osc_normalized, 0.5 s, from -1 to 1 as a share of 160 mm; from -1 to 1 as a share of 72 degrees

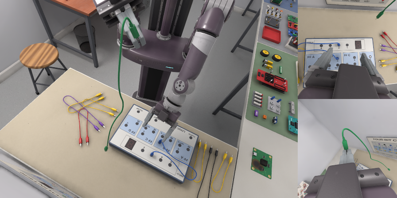R 553 -53 585, 75 61 -24, 48 -77 -42, 3. L 558 51 168, 51 -26 -82, -45 -89 0, 89. Base. Camera 841 -3 806, -56 0 -83, -18 97 12

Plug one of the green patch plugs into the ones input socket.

[0.063, 0.308, 0.003, 0.000, -0.005, 0.009, 1.00, 0.000, 0.000, 0.000, 0.000, 0.000, 0.000, -0.90, 0.000, 0.000, 0.000]
